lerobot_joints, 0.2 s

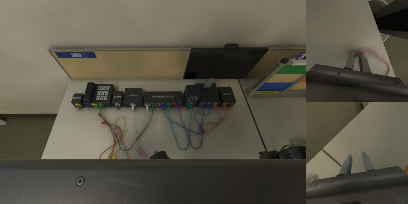R joints -11 79 -45 106 -36 -24 122, 197 -530 75, 0 1 -100, 42 91 1, 30. L joints -2 4 -68 94 2 -91 114, 186 -30 17, -1 1 -100, -73 68 1, 15. Torso joints 900. Base. Head 0 60. Camera 117 -1 829, 50 0 -87, 0 -100 0
{"right_j1.pos": -11.4, "right_j2.pos": 79.0, "right_j3.pos": -45.5, "right_j4.pos": 106.0, "right_j5.pos": -35.9, "right_j6.pos": -23.6, "right_j7.pos": 122.2, "right_grip.pos": 28, "left_j1.pos": -1.7, "left_j2.pos": 3.8, "left_j3.pos": -68.4, "left_j4.pos": 94.3, "left_j5.pos": 2.1, "left_j6.pos": -90.6, "left_j7.pos": 113.6, "left_grip.pos": 14, "t1.pos": 900.1, "forward.pos": 0.0, "left.pos": 0.0, "turn_left.pos": 0.0, "pan.pos": 0.0, "tilt.pos": 60.0}

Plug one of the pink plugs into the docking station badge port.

{"right_j1.pos": -11.3, "right_j2.pos": 79.0, "right_j3.pos": -45.5, "right_j4.pos": 106.0, "right_j5.pos": -36.0, "right_j6.pos": -23.6, "right_j7.pos": 122.2, "right_grip.pos": 28, "left_j1.pos": 0.5, "left_j2.pos": 4.7, "left_j3.pos": -71.6, "left_j4.pos": 99.5, "left_j5.pos": 3.1, "left_j6.pos": -96.5, "left_j7.pos": 116.0, "left_grip.pos": 26, "t1.pos": 900.2, "forward.pos": 0.0, "left.pos": 0.0, "turn_left.pos": 0.0, "pan.pos": 0.0, "tilt.pos": 59.8}
